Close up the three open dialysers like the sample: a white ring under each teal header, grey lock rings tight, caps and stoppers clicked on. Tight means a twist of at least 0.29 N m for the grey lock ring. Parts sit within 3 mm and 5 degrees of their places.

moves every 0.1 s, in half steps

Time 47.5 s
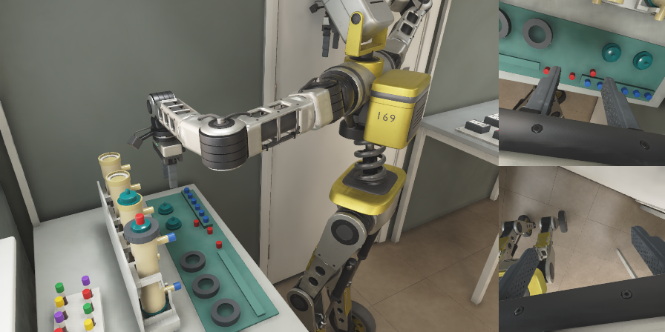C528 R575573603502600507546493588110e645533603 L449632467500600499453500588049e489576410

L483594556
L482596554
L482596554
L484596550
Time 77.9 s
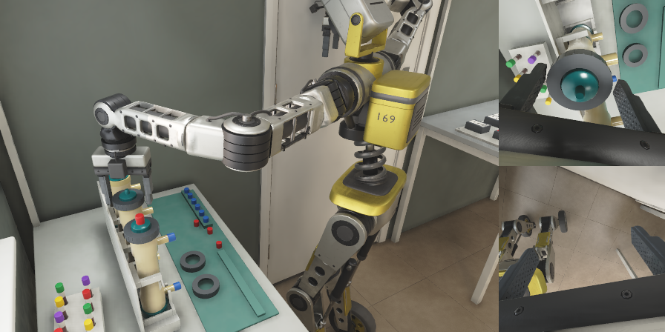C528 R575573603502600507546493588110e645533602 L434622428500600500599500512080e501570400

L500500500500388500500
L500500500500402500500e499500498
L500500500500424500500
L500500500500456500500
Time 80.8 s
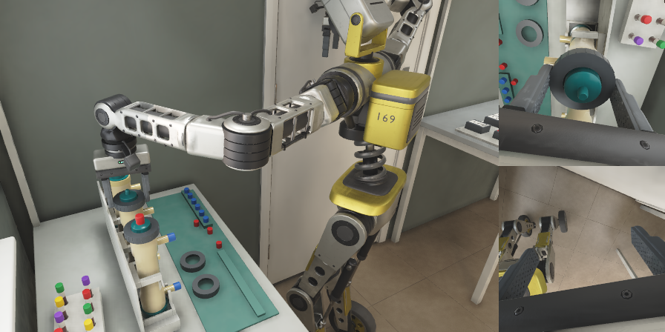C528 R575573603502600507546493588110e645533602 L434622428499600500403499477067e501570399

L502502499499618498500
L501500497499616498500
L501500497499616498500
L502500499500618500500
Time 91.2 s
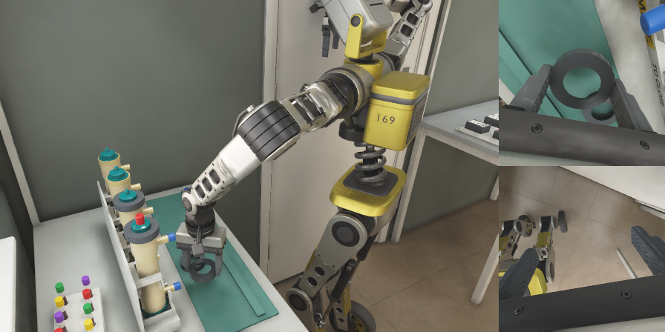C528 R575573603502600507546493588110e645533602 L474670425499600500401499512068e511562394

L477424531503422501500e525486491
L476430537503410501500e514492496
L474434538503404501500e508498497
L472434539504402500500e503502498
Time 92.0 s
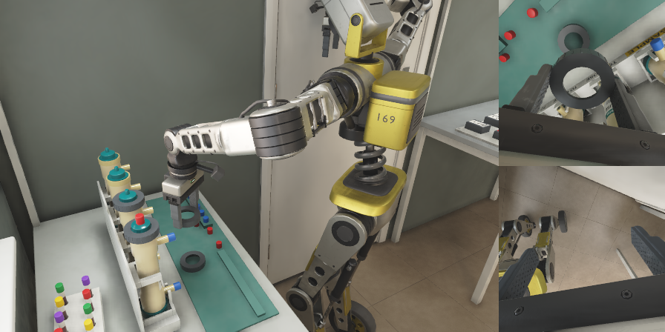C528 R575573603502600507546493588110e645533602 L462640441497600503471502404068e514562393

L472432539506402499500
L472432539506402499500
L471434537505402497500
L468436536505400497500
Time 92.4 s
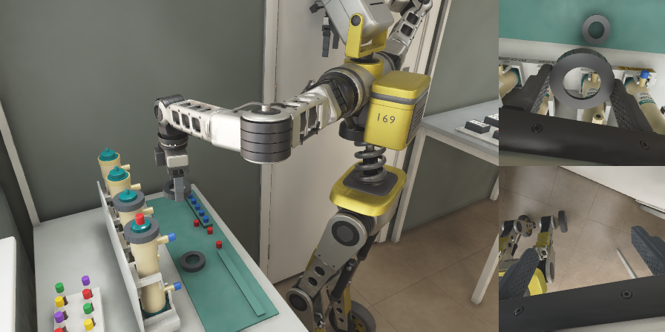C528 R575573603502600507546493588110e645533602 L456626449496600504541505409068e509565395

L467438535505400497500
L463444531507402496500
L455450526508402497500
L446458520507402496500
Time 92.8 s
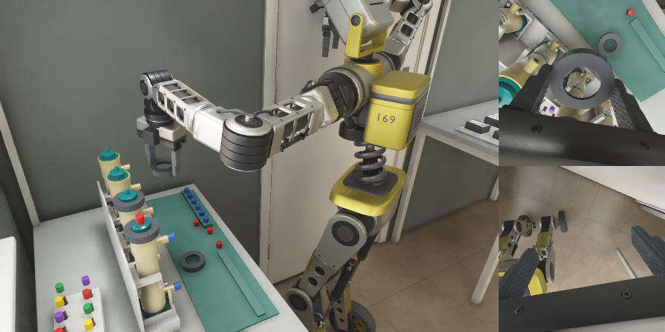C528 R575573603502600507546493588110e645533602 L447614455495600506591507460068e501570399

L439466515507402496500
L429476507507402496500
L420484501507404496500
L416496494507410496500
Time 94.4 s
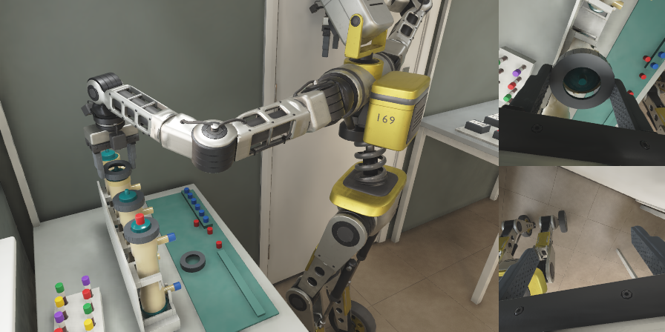C528 R575573603502600507546493588110e645533602 L420617453493599508577500564068e485580416

L498518504
L495508508
L496504505499500498500
L498504501496500498500
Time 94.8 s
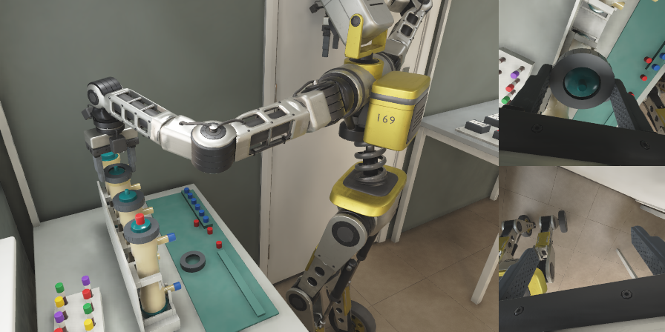C528 R575573603502600507546493588110e645533602 L419619454494600507577500564068e484581416

L500506500492500495500
L500506500490500492500
L502506499490500492500
L502506499494500494500
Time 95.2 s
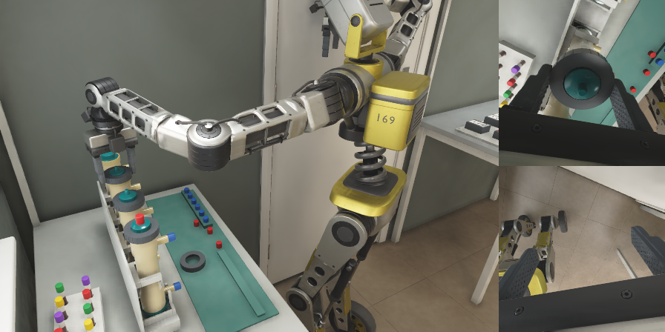C528 R575573603502600507546493588110e645533602 L419621454499600501577500564068e482581420

hold
hold
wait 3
L501504497499528498500
L501504497497560499500
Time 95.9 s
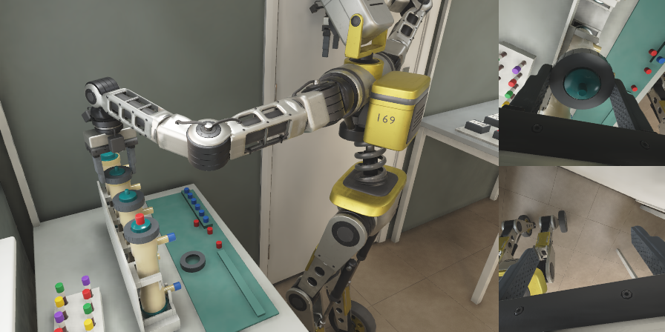C528 R575573603502600507546493588110e645533602 L419621454499600501581500558068e482581420

L502504499497588499500
L502504499497608499500
L502504499498616501500
L501504497498618501500
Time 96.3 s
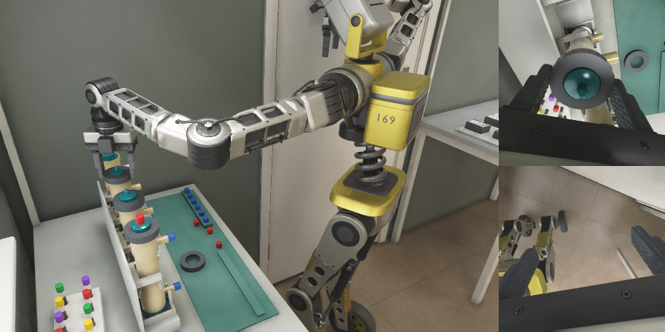C528 R575573603502600507546493588110e645533602 L419621454500600500600500500068e482581420

L499504498498618501500
L499504498498618501500
L500504500498618501500
L500504500498618501500
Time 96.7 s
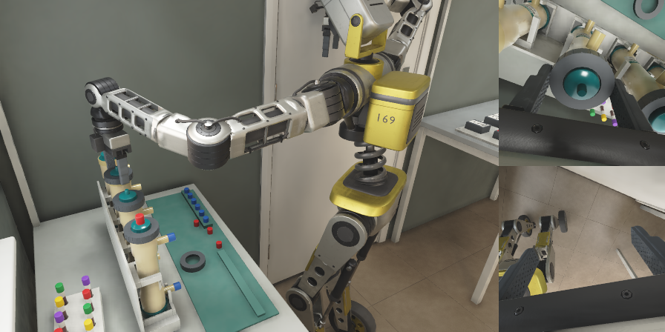C528 R575573603502600507546493588110e645533602 L420621454500600500558500418068e482581420

L499504498500620500500
L499504498500620500500
L500504500500618500500
L500504500501618502500
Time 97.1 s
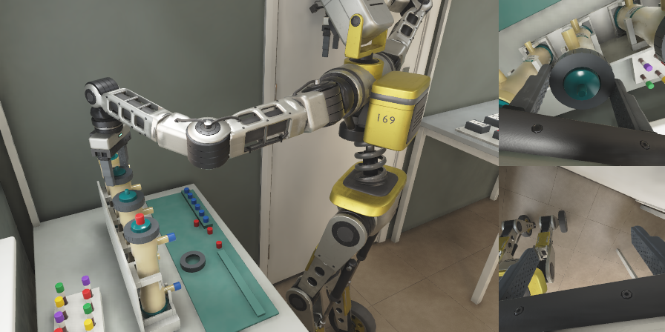C528 R575573603502600507546493588110e645533602 L419621454500600499476500403068e482580420

L500504500501618502500
L500504500500618500500
L500504500500618500500
L500504500502618499500
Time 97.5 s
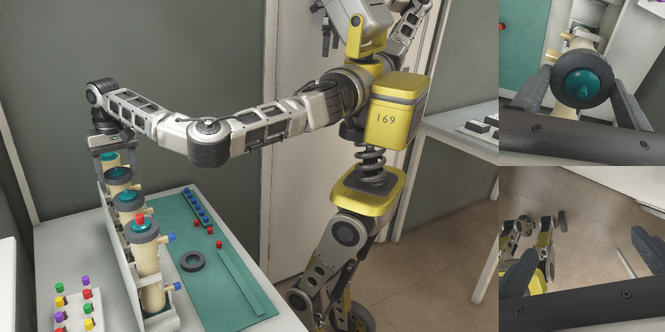C528 R575573603502600507546493588110e645533602 L419621454499600499411499455068e482580420

L500504500502618499500
L500504500500620500500
L500504500500620500500
L500504500499618498500
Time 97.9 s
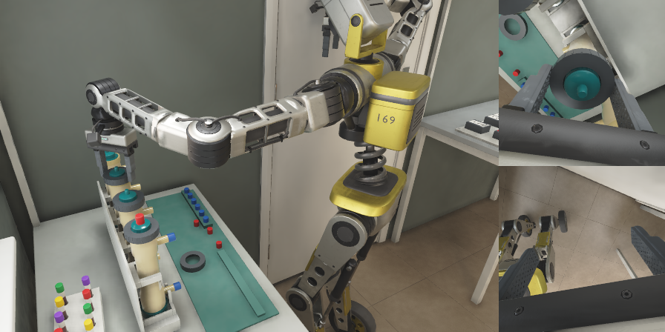C528 R575573603502600507546493588110e645533602 L419621454499600500408499538068e482580420

L500504500499618498500
L500504500499618498500e502490496
L502504499500618500500
L502504499500616500500
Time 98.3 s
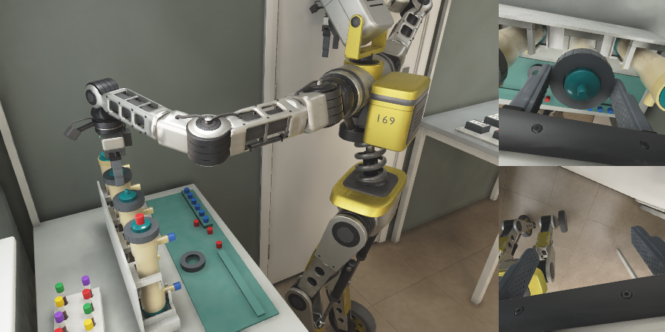C528 R575573603502600507546493588110e645534602 L419621454499600500468500595068e482578419

L500504500499600498500
L500504500499576498500
L502504499499544498500
L502504499500516500512
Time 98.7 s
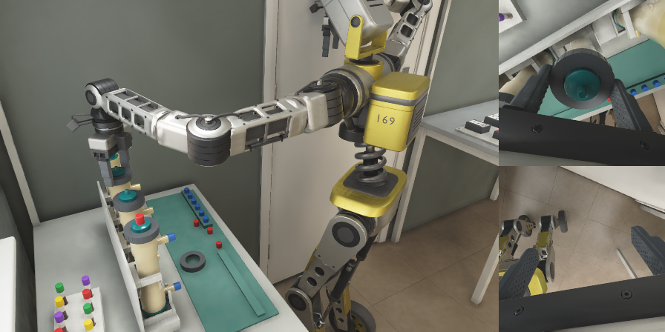C528 R575573603502600507546493588110e645534602 L419621454499600500523500597068e482578419

hold
L500504500499500498500
hold
L500500500500496500500
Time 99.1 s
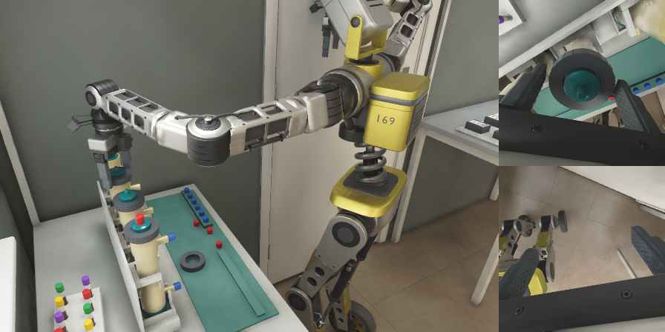C528 R575573603502600507546493588110e645534602 L419622454500600500525500597080e482578420

L500500500500472500500
L500500500500442500500
L500500500500414500500
L500500500500394500500
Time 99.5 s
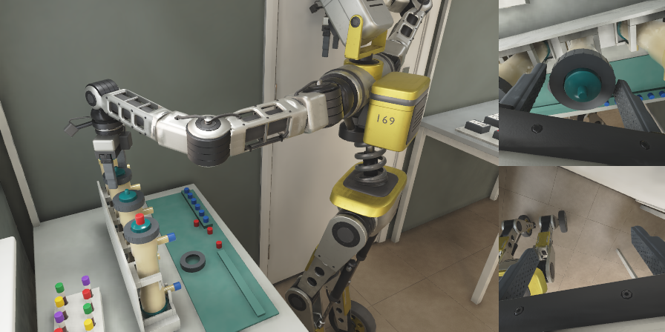C528 R575573603502600507546493588110e645534602 L419622454500600500486500599080e482579420

L500500500500386500500
L500500500501384502500
L500500500501382502500
L500498500502382499500
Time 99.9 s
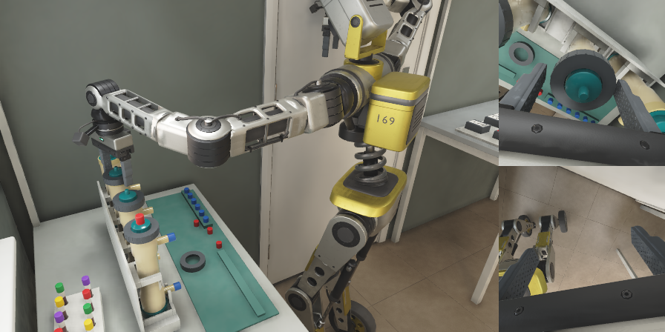C528 R575573603502600507546493588110e645534602 L419622454499600500423500564080e482579419

L500500500502384499500
L500500500500384500500
L500500500500382500500
L500500500500382500500
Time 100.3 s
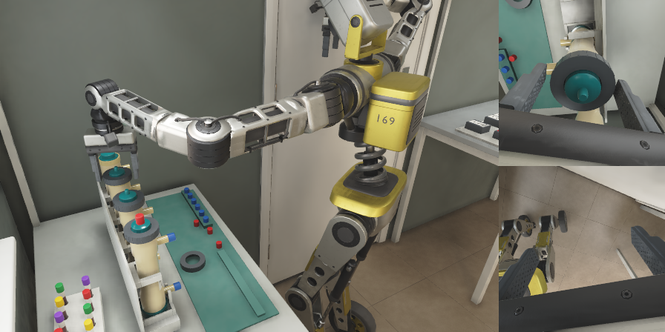C528 R575573603502600507546493588110e645534602 L419622454500600500404500473080e482580420

L500500500500384500500
L500500500500384500500
L500500500500384500500
L500500500500384500500
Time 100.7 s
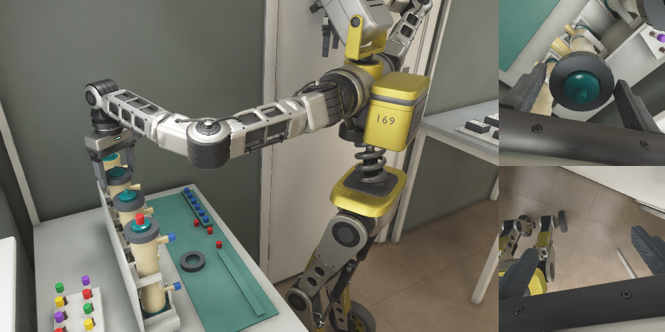C528 R575573603502600507546493588110e645534602 L419622454500600500457500410080e482580420

L500500500500384500500
L500500500500382500500
L500500500500382500500
L500500500500384500500e502498499
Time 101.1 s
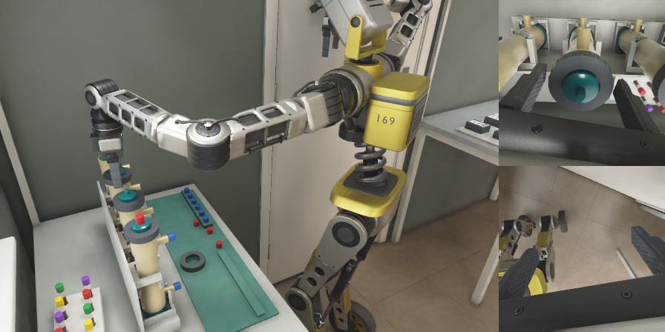C528 R575573603502600507546493588110e645534602 L419622454500600500530500405080e482581420

L500500500500384500500
L500500500500382500500
L500502500500382500500
L500500500500384500500
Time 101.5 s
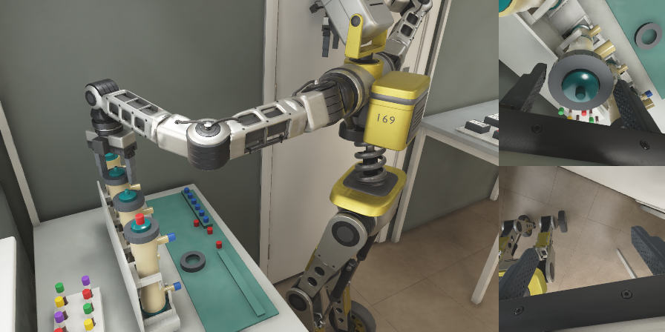C528 R575573603502600507546493588110e645533602 L419622454500600500596500471080e482581420

L500500500500384500500
L500500500500386500500
L500500500500402500500
L500500500500424500500
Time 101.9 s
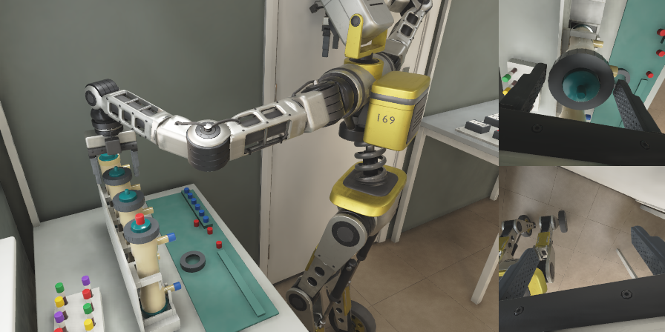C528 R575573603502600507546493588110e645533602 L419622454500600500588500548080e482582421

L500500500501458502500
L500500500500486500475
L500500500500498500500
hold
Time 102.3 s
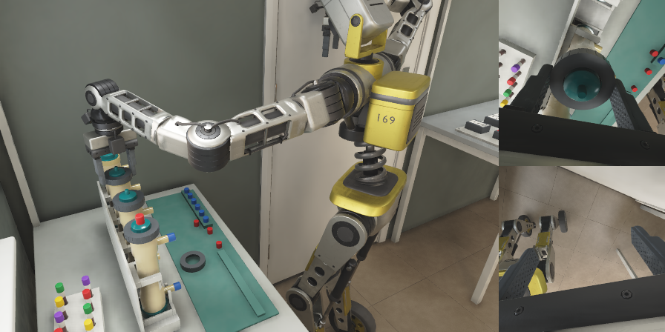C528 R575573603502600507546493588110e645533602 L419622454500600500577500564067e482582421

hold
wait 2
L500500500500528500500
L500500500500560500500
L500500500500588500500
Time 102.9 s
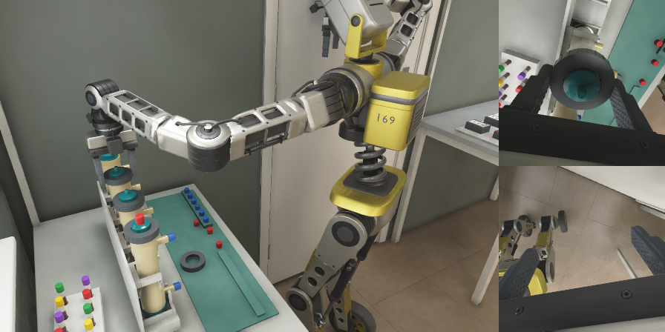C528 R575573603502600507546493588110e645533602 L419622454500600500588500547067e482582420

L500500500500606500500
L501500502500616500500
L501500502500618500500
L500500500500616500500
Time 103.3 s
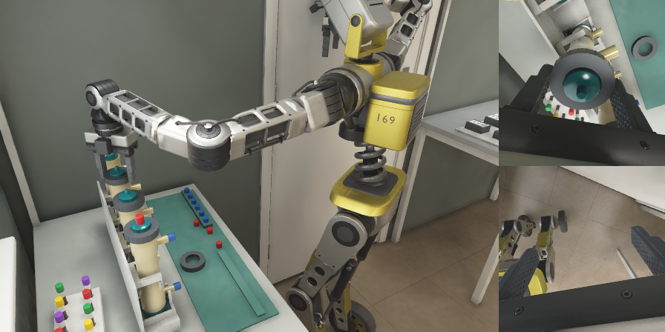C528 R575573603502600507546493588110e645533602 L419622454499600500595501468067e482582420

L500500500500616500500
L502500499500616500500
L502500499500618500500e499492498
L500500500499618498500
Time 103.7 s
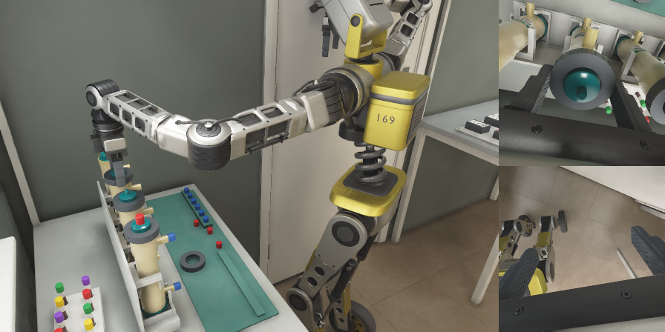C528 R575573603502600507546493588110e645533602 L419622454499600500538500408067e482581420

L500500500499616498500
L500500500500616500500
L502500499500618500500
L502500499498618501500
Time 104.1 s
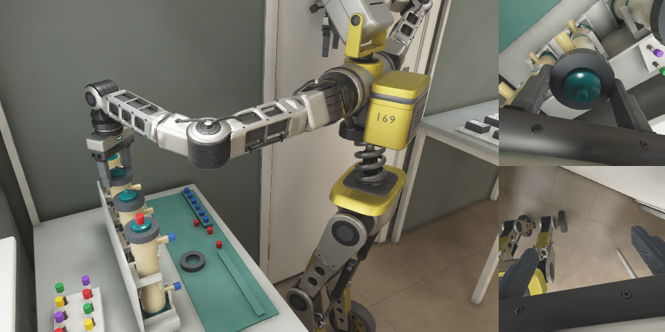C528 R575573603502600507546493588110e645533602 L419622454500600500465500406067e482580420

L500500500498618501500
L500502500497616499500
L500502500498616501500
L501500497498618501500
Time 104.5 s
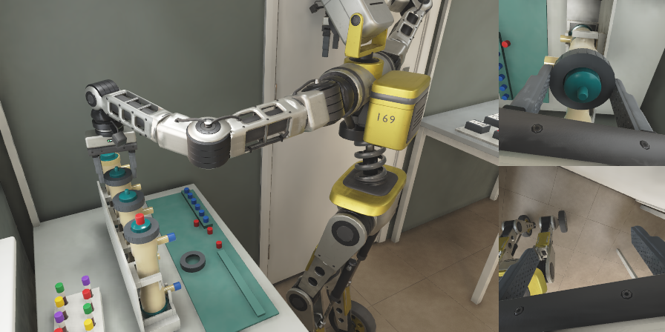C528 R575573603502600507546493588110e645533602 L419622454500600500403500475067e482580420

L499500498500618500500
L499500498498616501500
L500500500498616501500
L500500500498618501500
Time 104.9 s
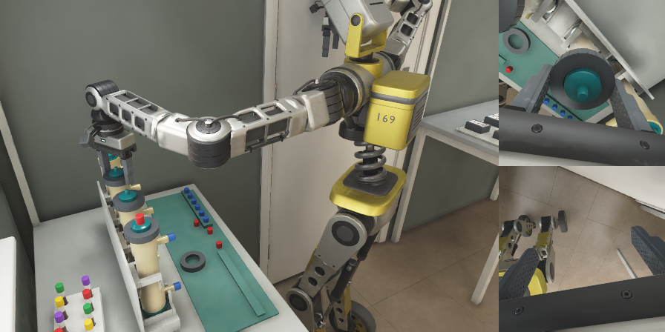C528 R575573603502600507546493588110e645533602 L420622454500600500412500548067e482580420

L500500500500618500500
L500500500500616500500
L500500500500614500500
L500500500500598500500
